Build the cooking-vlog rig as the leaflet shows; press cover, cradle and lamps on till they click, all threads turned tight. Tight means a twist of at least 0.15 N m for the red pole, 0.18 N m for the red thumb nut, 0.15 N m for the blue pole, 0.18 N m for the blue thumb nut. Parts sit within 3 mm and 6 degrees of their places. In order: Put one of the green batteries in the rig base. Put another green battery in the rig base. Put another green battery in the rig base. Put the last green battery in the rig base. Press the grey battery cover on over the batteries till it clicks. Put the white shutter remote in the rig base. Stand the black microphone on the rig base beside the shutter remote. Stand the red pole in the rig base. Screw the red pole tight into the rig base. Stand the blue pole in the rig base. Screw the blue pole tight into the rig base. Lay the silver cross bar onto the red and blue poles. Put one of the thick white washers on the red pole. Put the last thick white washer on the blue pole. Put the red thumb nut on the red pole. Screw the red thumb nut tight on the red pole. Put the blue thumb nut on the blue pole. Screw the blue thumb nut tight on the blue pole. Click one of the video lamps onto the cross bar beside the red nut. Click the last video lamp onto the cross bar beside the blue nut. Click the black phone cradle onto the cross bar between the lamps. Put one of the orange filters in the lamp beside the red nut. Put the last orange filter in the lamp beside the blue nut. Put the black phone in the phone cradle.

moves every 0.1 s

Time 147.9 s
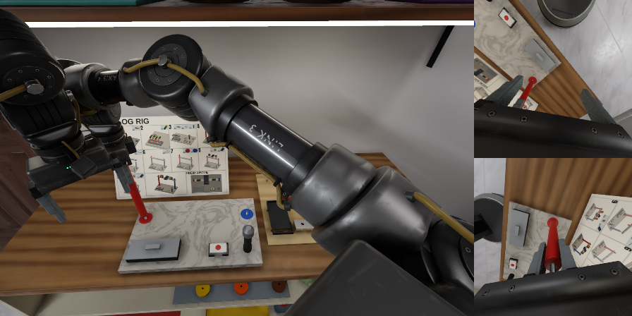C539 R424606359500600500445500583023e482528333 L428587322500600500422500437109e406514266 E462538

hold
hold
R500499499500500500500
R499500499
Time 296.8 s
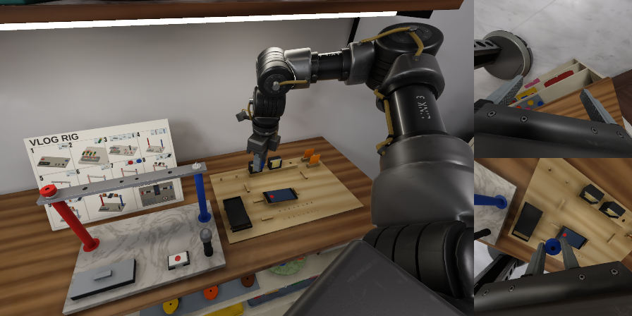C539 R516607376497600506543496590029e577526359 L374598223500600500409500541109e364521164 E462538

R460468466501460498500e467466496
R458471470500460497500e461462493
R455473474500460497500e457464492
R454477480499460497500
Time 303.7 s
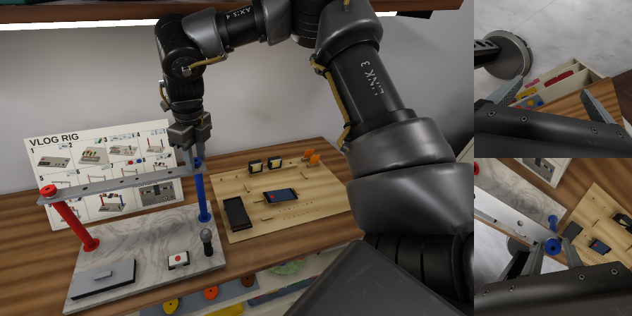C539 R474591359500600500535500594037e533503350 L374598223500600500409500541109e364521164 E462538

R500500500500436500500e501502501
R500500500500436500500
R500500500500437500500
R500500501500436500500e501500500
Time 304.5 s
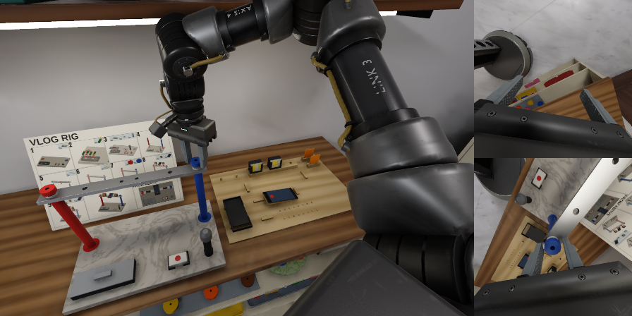C539 R474591360500600501407500537037e533502349 L374598223500600500409500541109e364520164 E462538

R501500499500517500500
R500500500500543500500
R500500500499556500500
R500500500500562500496
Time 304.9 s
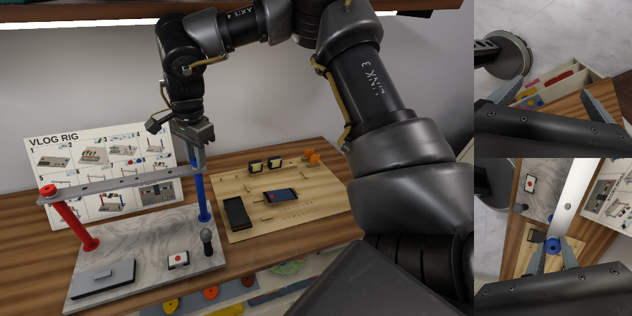C539 R474591359500600500429500571028e534504351 L374598223500600500409500541109e364520164 E462538

R500500500500564500500
R500500500500564500500
R500500500500564500500e500505503
R500500500500564500500e500498499
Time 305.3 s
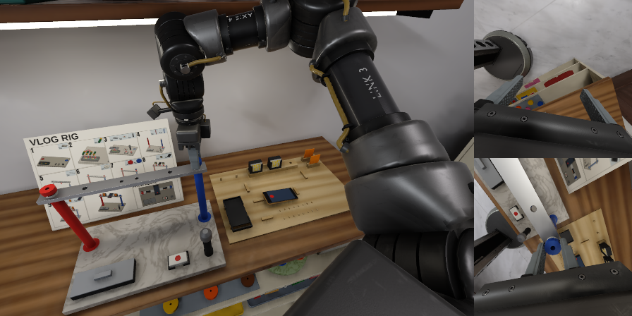C539 R474591359500600500506500600028e534507353 L374598223500600500409500541109e364520164 E462538

R500500500500563500500
R500500500500563500500e500501501
R500500500500563500500e500498499
R500500500500563500500
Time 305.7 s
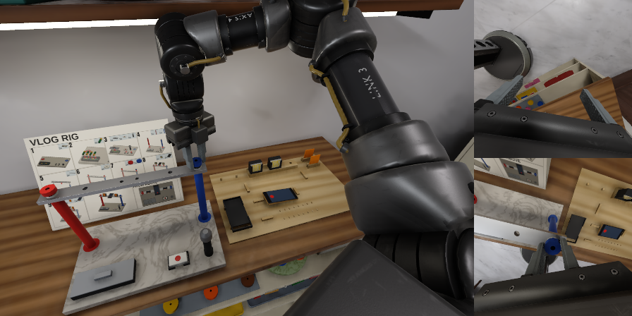C539 R474591359500600500577500563028e534507353 L374598223500600500409500541109e364520164 E462538

R500500500500564500500e501501501
R500500500500563500500e501499499
R500500500500564500500
R500500500500564500500e501501501
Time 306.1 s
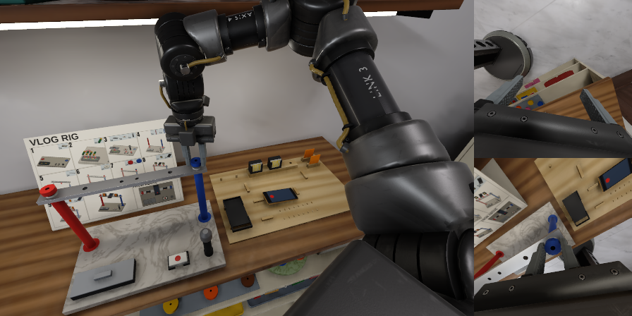C539 R474591359500600500599500485028e534507353 L374598223500600500409500541109e364520164 E462538

R500500501500563500500e501499500
R500500501500563500500
R500500500500563500500e502503502
R500500500500564500500e501499499
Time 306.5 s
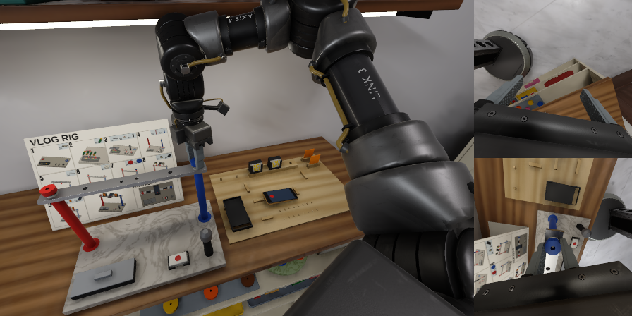C539 R474591360500600500564500423028e534508354 L374598223500600500409500541109e364520164 E462538

R500500500500564500500e500497498
R500500500501563500500
R501500500500562500500e500499500
R501500500500555500500
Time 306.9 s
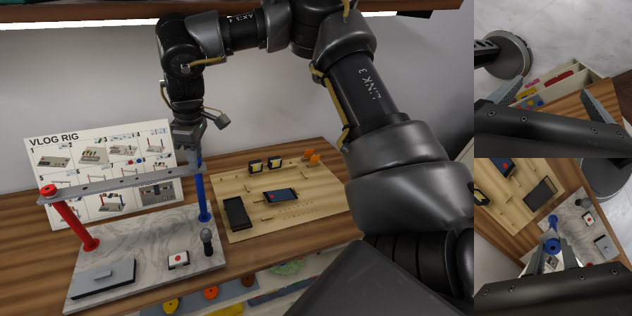C539 R474591359500600500486500401028e534508354 L374598223500600500409500541109e364520164 E462538

R501500500500544500500e500498499
R500500500500526500500
R500500500500512500500
hold
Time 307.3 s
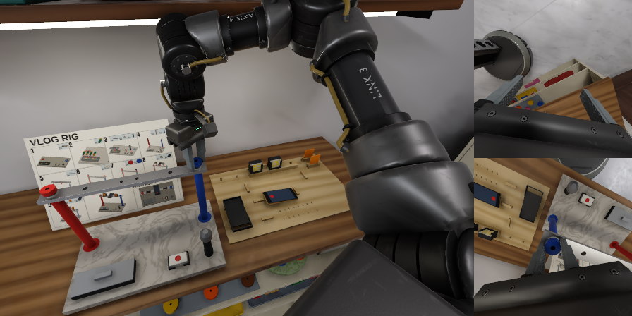C539 R474591359500600500440500420028e534507353 L374598223500600500409500541109e364520164 E462538

hold
hold
R501500500500485500510
R501500500500470500508
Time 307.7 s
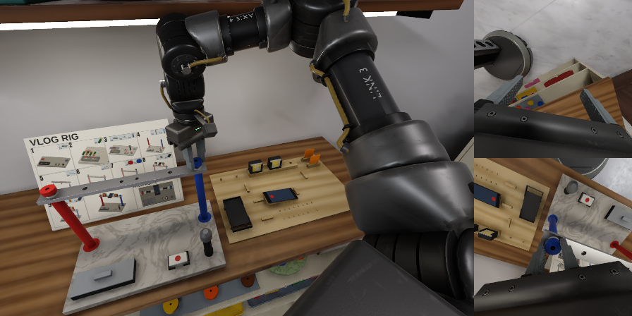C539 R474591359500600500443500418028e534507353 L374598223500600500409500541109e364520164 E462538

R501500500500453499500e498493495
R501500500500444499500
R500500500500438500500
R500500500500437501500e499490494
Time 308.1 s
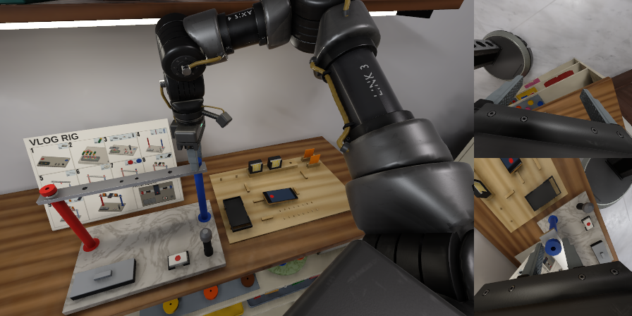C539 R474591359500600500507500400036e534505352 L374598223500600500409500541109e364520164 E462538

R500500500500436500500e500494496
R500499500501436500500
R500500500500436500500
R500500500500437500500e501499500
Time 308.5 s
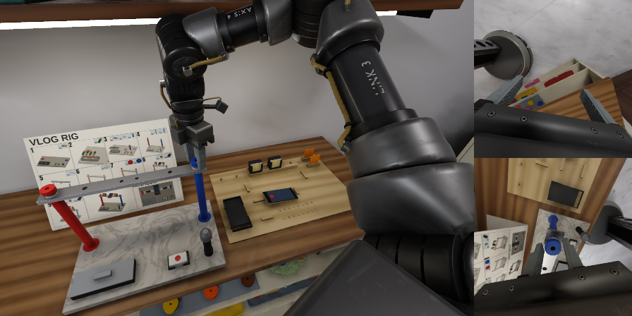C539 R474591359500600500572500431036e533503350 L374598223500600500409500541109e364520164 E462538

R500500500500436500500
R500500500500437500500
R501500500500437500500e501503502
R500500500500436500500
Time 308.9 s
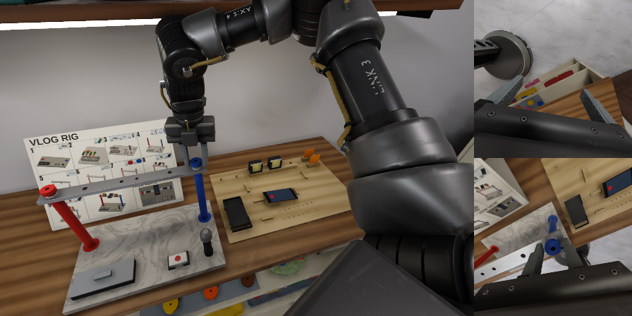C539 R474592359500600500598500517036e533503350 L374598223500600500409500541109e364520164 E462538

R500500500500437500500
R500499500500436500500e500500500
R500499499500436500500
R500500500500436500500
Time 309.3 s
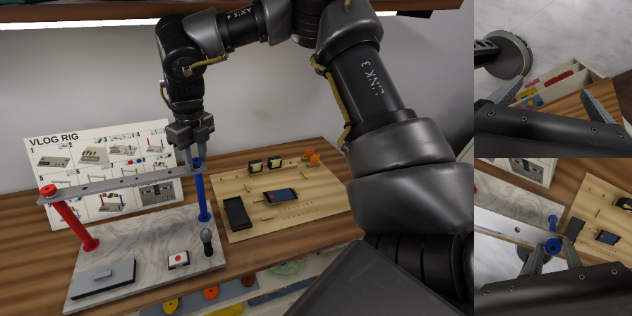C539 R474591359500600500554500584036e533503351 L374598223500600500409500541109e364520164 E462538

R501500501500437500500e501501501
R501500500500436500500
R500500500499437500500e501503502
R500500500500436500500
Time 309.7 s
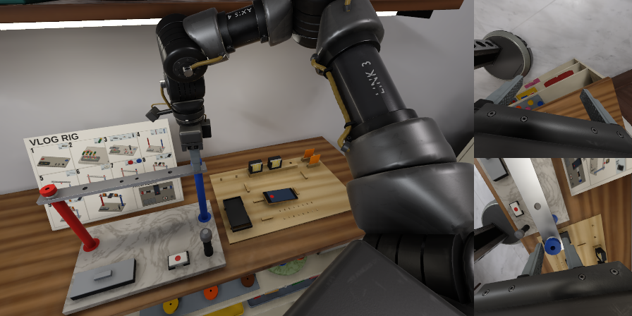C539 R474591359500600500473500596036e533503350 L374598223500600500409500541109e364520164 E462538

R500500500500437500500
R500500500500438500500e500500500
R500500500500446500500e501504503
R500500500500459500489
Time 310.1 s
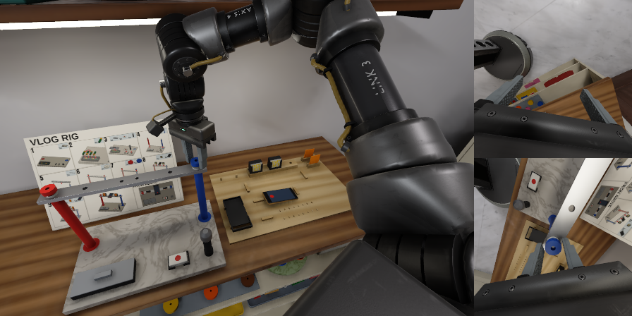C539 R474591360500600500413500549036e533503351 L374598223500600500409500541109e364520164 E462538

R501500500500488500500
R500500500500518500500
R500500499500544500500
R500500500500556500500
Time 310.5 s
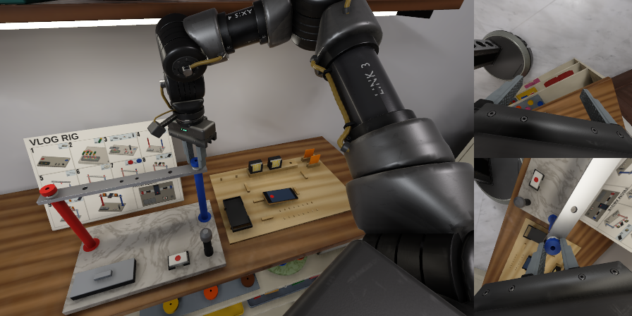C539 R474592360500600500418500557027e534504351 L374598223500600500409500541109e364520164 E462538

R500500500500562500497
R500500500500564500500
R500500499500564500500e501502502
R500500500500563500500e501497499
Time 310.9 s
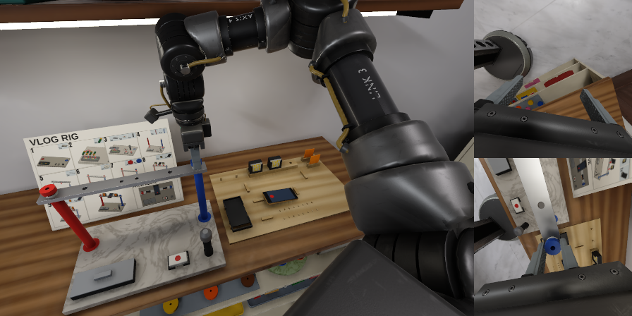C539 R474592359500600500485500599027e534508354 L374598223500600500409500541109e364520164 E462538

R500500500500563500500
R500500500500563500500e501500500
R500500500500564500500e501499499
R500500500500563500500
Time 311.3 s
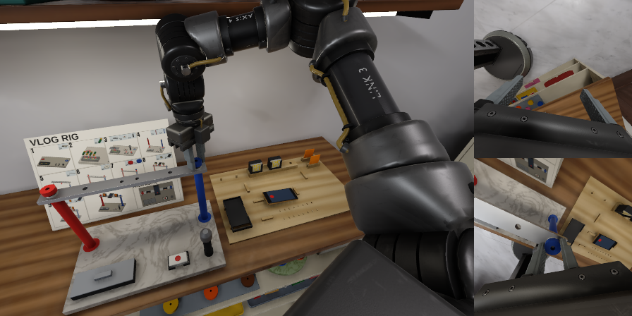C539 R474592359500600500555500584027e534507353 L374598223500600500409500541109e364521164 E462538

R500500500500563500500e501500500
R500500501500564500500e501498499
R500500500500563500500
R501500501500564500500e501503502
